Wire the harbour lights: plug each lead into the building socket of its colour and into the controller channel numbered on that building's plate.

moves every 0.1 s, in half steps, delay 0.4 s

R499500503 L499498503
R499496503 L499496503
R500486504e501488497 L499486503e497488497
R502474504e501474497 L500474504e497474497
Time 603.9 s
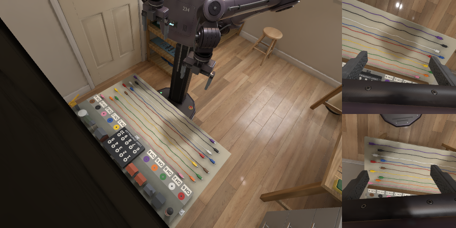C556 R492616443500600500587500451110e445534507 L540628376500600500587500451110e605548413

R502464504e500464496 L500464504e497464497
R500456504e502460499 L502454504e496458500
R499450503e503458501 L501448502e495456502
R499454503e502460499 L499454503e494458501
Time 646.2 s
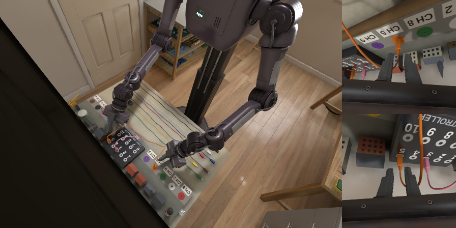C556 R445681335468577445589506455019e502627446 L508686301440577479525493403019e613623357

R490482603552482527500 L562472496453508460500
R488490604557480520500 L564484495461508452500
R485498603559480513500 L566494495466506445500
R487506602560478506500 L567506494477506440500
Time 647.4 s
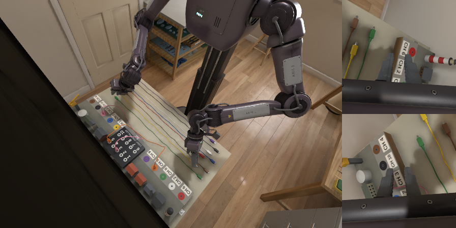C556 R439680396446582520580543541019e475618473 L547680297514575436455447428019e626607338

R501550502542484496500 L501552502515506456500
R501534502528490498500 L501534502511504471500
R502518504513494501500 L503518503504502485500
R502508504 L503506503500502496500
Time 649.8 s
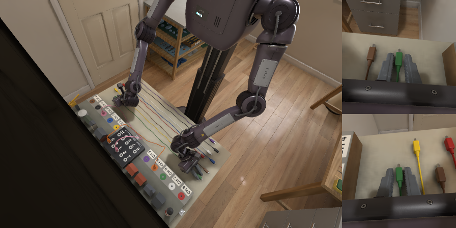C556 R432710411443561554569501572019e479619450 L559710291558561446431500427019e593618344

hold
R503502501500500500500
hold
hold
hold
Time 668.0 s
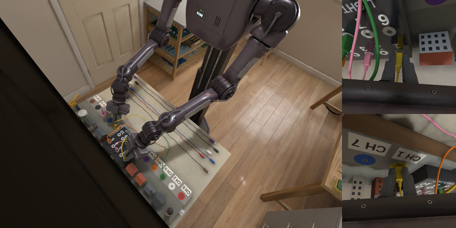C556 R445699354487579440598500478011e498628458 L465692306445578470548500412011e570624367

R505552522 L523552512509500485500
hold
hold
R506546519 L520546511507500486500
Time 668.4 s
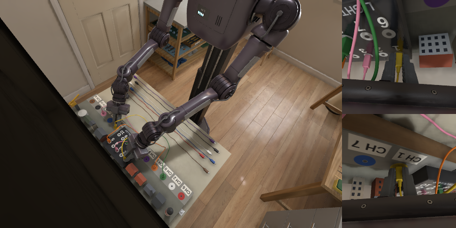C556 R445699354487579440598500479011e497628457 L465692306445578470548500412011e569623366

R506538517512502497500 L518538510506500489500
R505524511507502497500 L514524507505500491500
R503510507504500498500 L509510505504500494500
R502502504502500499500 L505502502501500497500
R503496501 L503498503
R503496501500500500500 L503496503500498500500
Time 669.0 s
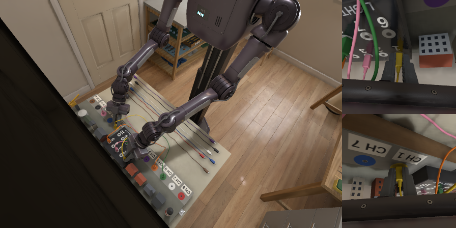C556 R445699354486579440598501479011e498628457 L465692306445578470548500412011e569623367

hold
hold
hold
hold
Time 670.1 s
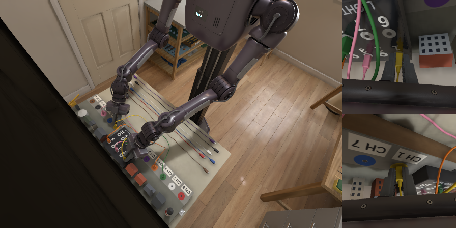C556 R445699354487579440598500479011e498629458 L465692306446579470549500413011e571624368

R502496505 L504494500
R503486512 L511486504
R506472517 L518474510
R506458524 L523462512
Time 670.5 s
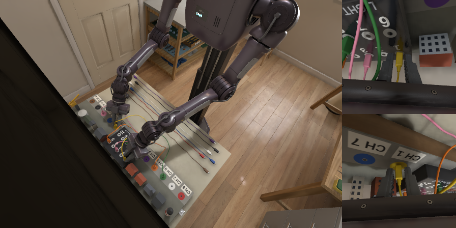C556 R445699354487579440598500479019e498629458 L466692307446579470549500413019e571624368

R507444525500500504500 L525452513497502497500
R506436528506500513500 L534450507489502490500
R504436533512498526500 L546454504480500480500
R505440544518496536500 L567458498473502470500
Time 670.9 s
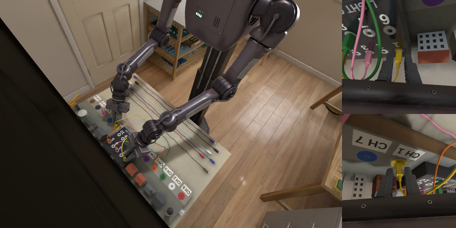C556 R445696356487579440598500479019e500629461 L467689307446579470549500413019e574625369

R506446557524494544500 L591462496467508462500
R508454567530490548500 L610470496467512456500
R511466574536488545500 L623480495471514451500
R510480576539486542500 L627486491478518446500
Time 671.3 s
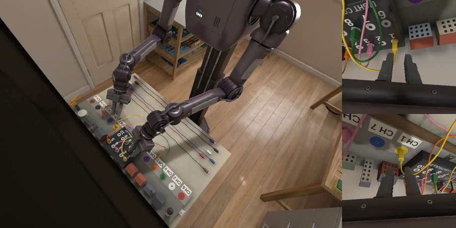C556 R446682362479580444597511479019e502629471 L475679309453580464547488413019e582628369

R509492577542482536500 L627494491486522445500
R505500579548482529500 L626500492492522444500
R507502578554482522500 L628502493499524444500
R507512578555484515500 L627510491503524444500
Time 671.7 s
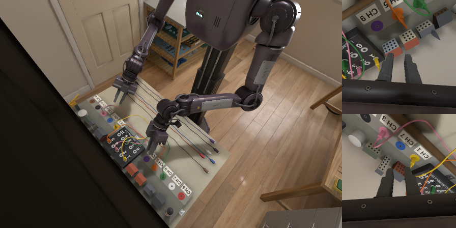C556 R448672376455579459588547493019e489622488 L498672309475581447531455416019e600624354

R509526577556484508500 L626526493508524444500
R510542575560488501500 L624542492510522445500
R510556570560492497500 L618558493510522445500
R508564558559494495500 L599566495512522444500
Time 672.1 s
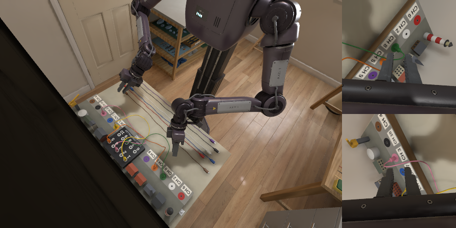C556 R449671394441578481574562525019e469608491 L525671307500583444494444417019e615617346

R507570545558498493500 L573568496512520444500
R503568527557500494500 L543568498509520448500
R501566513555502495500 L520566500506520449500
R502554504546504495500 L507556501503518457500
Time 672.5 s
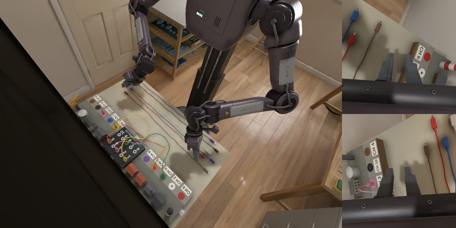C556 R451680411440579510569545557019e468608489 L552680306525581447458460418019e625614348

R503540501531504497500 L501540502500512471500
R502526504518502501500 L502524504499506483500
R502512504507500501500 L502510504
R502504504 L501502502502502499500
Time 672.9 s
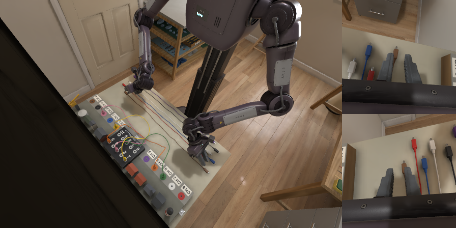C556 R451696417443569544570513571019e476618475 L563696305549569447434489425019e616616345

hold
L501500502500500500500
hold
hold
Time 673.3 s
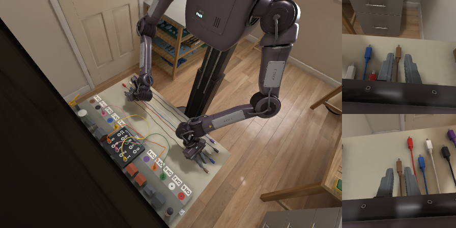C556 R452702417444561556571500571019e480621464 L563702304556561444429500429019e607618344

hold
hold
L500498504
hold
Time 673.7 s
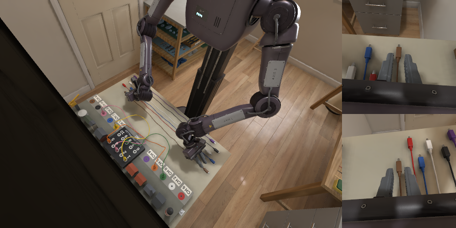C556 R452702417444562556571500571019e480622464 L563702304555561444429500430019e607618344

hold
hold
R497500503 L504500498
R494504507 L507504497
R491510513 L513510490
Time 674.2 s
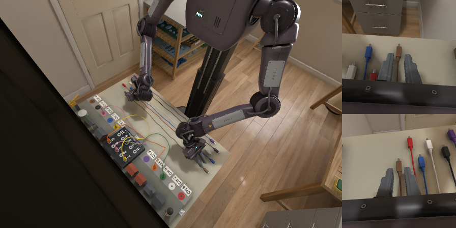C556 R452702417444562556571500571019e480622464 L563702305555561444429500430019e607618344

R485516520 L519516485
R481520522 L520520482
R482522519 L520522482
R489522514 L514520487
R495520509 L508518494
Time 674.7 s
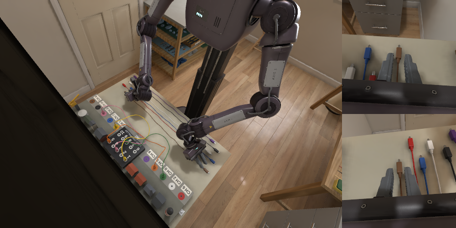C556 R450704418444562556571500571019e480621465 L565704303556561444429500430019e607618344

R498512505 L504512500
R499504503 L501506502
hold
R501504502
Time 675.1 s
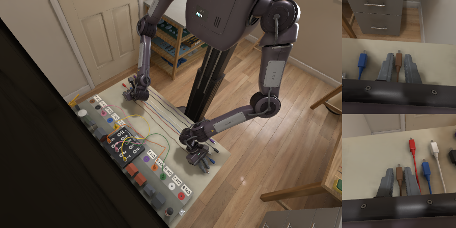C556 R446709422444561556571500571019e480622465 L569709299556561444429500430019e607617344

hold
R501504502499500498481 L501502502501500502481
hold
hold
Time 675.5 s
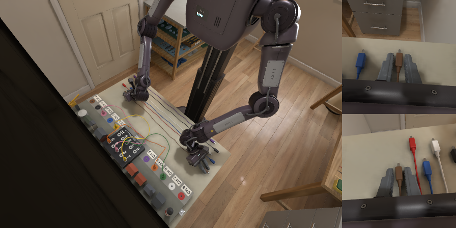C556 R446710423444561556571500571019e480622464 L569710299556561444429500430019e606618344

hold
hold
hold
hold
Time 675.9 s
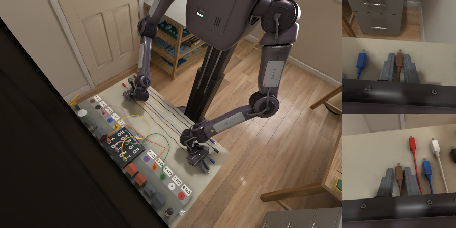C556 R446710423445562556571500570015e481622464 L569710299556561444429500430011e606618344

hold
R499498503 L498498501
R499490503 L497490503
R499468503496498502500 L492468510502502504500
R500446504492496501500 L484444518503500507500
R497424508486492502500 L473424532508500514500
R493410508477490504500 L457410541511500524500
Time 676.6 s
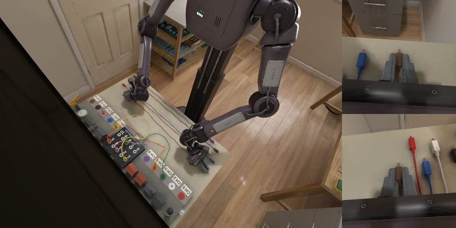C556 R446710423445562556571500571011e481622464 L569710299556561444429500430011e606618344

R486406504468488506500 L437404546512500536500
R477408497459484507500 L420404547511498543500
R468412488453484508500 L404410541504496549500
R463422482450488507500 L390422534500494553500
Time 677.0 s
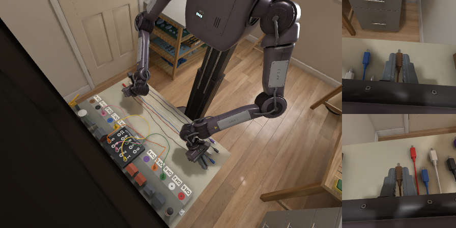C556 R445699423442565549568505573011e475618475 L565699303551567446428498430011e614616344

R458444475451490504500 L381444528493494553500
R456464471449494503500e505464550 L378462522491490552500
R456480470447498500500e518482545 L377482520489488553500
R454492470449502499500 L377496520488486551500
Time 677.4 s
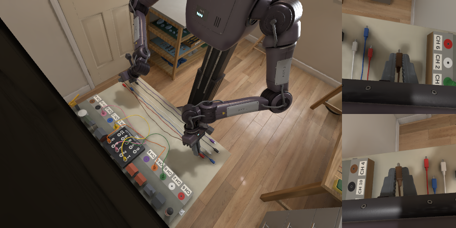C556 R441679422435573522559531575011e467604493 L548678313527583451433480429011e621618351

R452498471451506494500 L379500519489482549500
R455500472452512486500 L377500520489480549500
R456500471454516481500 L376500521492478550500
R456500470459518477500 L377500520497476547500
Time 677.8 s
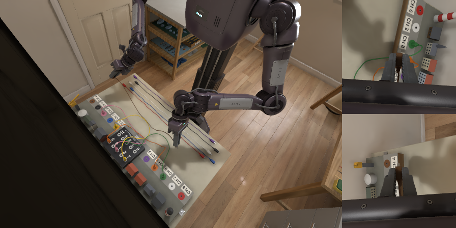C556 R431670416433574490555558559011e467596505 L520669318496585447452452427011e613618346

R456498471463518471500 L380500521504472547500e396510538
R456500471465518467500 L381500519510472546500e403516557
R458502471470520463500 L388502513519474542500
R460506470473518460500 L398504507528476538500
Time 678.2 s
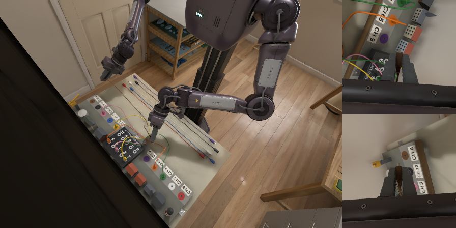C556 R420670409438572468565570530011e471597509 L493670322476574438485434427011e593613336

R464516470475516459500 L416514498535480535500
R472528473477514458500 L437524491540484530500
R482538480478512457500 L460532489543490527500
R492546486481510458500 L478536490544494524500
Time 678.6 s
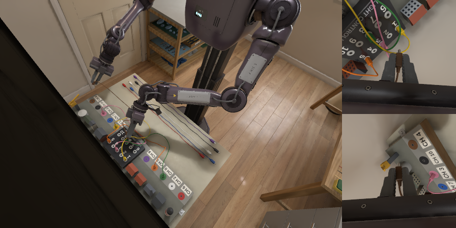C556 R409670402451576457583555502011e474604504 L465670326465569437523441423011e572615347

R499548492484508465500 L495538494538496520500
R501546497488504474500 L502536499529498515500
R503540501493502484500 L504530500519498509500
R503532501497502493500 L505524502511500504500
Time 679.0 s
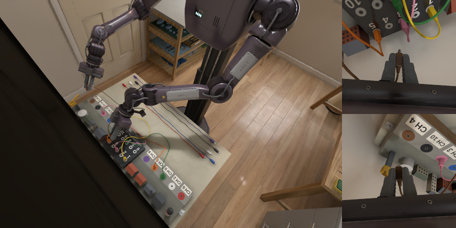C556 R402677397472580447596523484011e472610491 L449674324455576453544473415011e563618360

R504520500 L504514500
R503508501 L504504500
hold
hold
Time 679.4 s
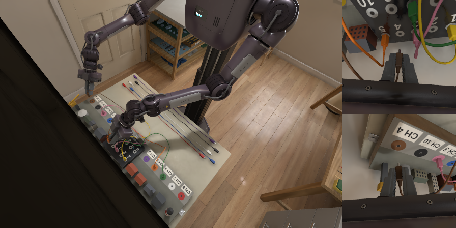C556 R401688395486579440598501479011e469612481 L448682323447579469548498412011e563620364

hold
hold
hold
L505498498
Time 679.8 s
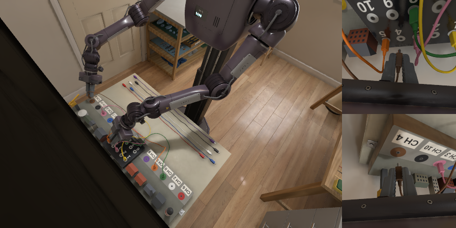C556 R401691395487579440598500478011e469612479 L448684323446579470548500412011e563619364

hold
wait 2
R503500501 L504502500
R503504501498500501500 L504506498
R504512500 L502510499
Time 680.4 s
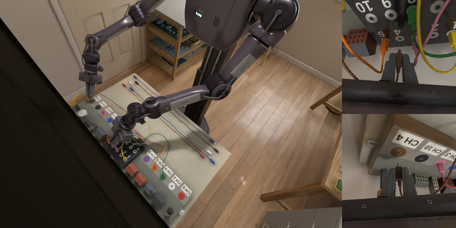C556 R401691395487579440598500478011e469612479 L448684323446579470548500412011e563620364

R504518500 L503516501
R504520500 L505522502
R504518500 L504520500
R504512500 L504514500
R503508501 L503508501
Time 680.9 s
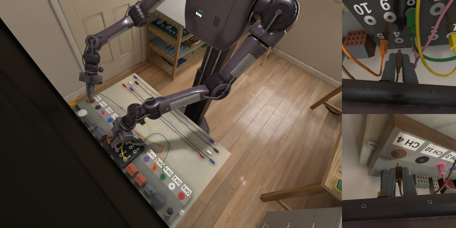C556 R401693395487578439598500478011e469612478 L448685323446579470548499412011e563619364

R503508503 L504506500
R504512505502500499500 L507512501502500499500
R505522506505500498500 L510522502503498497500
R505534511510500498500 L513534505503498492500
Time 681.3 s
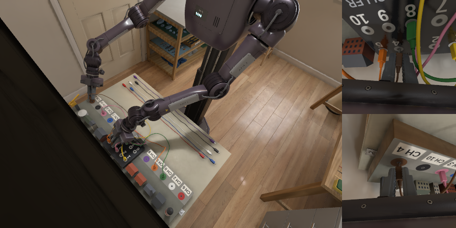C556 R401697395487578439598500478011e469613476 L448690323446579470548500412011e561618365

R505538515510502498500 L518540505504500489500
R506540519512502497500 L521542508506500489500
R506546519 L523546507508500488500
R507550521514502496500 L524550509507500486500
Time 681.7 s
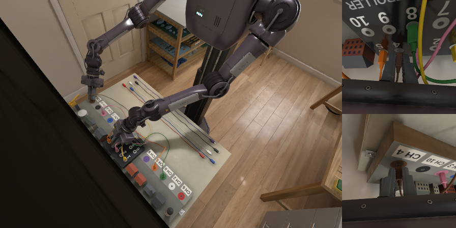C556 R402698395487578439598500479011e468613474 L448691323445578470548500412011e560618365

R507552521 L524552509
hold
hold
R506546519 L523546507
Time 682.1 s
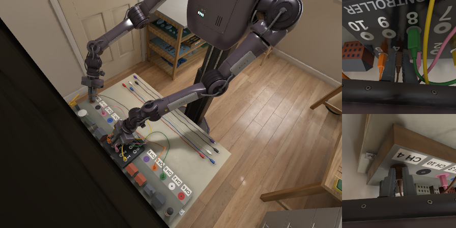C556 R402699395487578439598500479011e467612471 L448693323445578471548501412011e557615365

R506538517511502495500 L520538506505500487500
R505524511507502497500 L515524504503500492500
R503510507504502498500 L510510502502500495500
R502502505502500499500 L505502502501500497500
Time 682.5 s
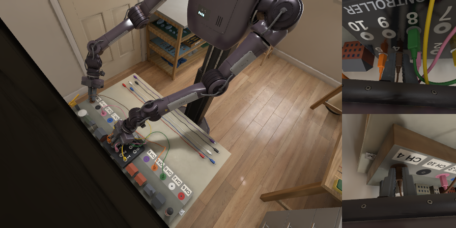C556 R402699395487578439598500479011e467612471 L448693323445578470548500412011e556615365

R503498503500500500500 L504496500
R503496501
hold
hold
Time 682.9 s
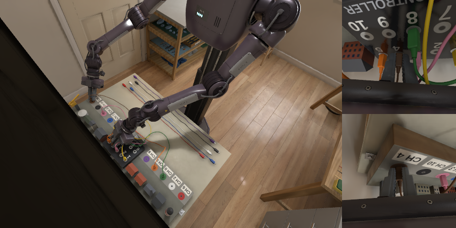C556 R402699395487578439598500479011e468613473 L448693323446579471548500412011e559617365

hold
R503496501500502500510 L504496500498500501510
R503496501500502500508 L504496500498500501508
hold
hold
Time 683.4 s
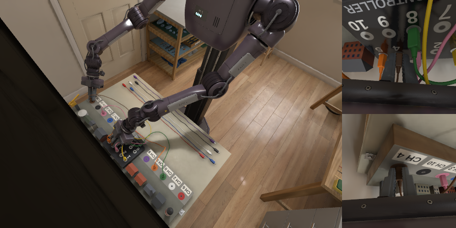C556 R402699395487578439598499479011e469613474 L448693323447579471548500412011e560618365

R503496501
hold
hold
hold
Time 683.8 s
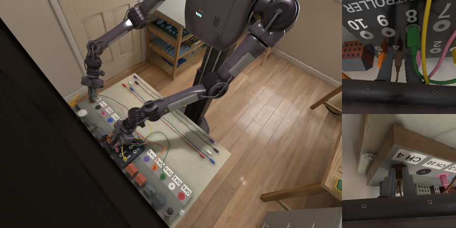C556 R402699395487579439598499478011e469613474 L448692323446579470548500412021e560618365

hold
R506496504 L505494502
R505490506 L509490505
R507478515 L516480506
R509464520 L521468508
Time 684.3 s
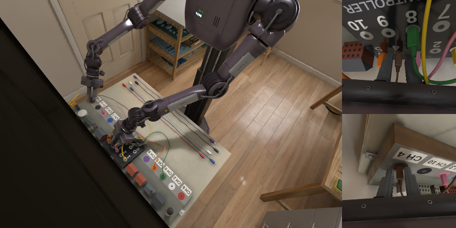C556 R401699395487578439598499478019e469613474 L448692323446579470548500412021e560618365

R510448522502500504500 L525456511497500499500
R510436522503500507500 L527450512493502499500
R514434522507500515500 L536450506485504496500
R519438522513498523500 L548454500474506492500
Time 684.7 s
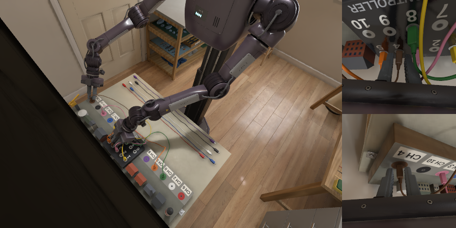C556 R402697397487578439598499478019e469613477 L449690324446579470548500412019e563620365

R529442524519496533500 L570460499461512487500e567502450
R537446527525494541500 L593466497452516482500
R547458531529490544500 L612474495453518478500
R553470535531486545500 L624482497455520472500
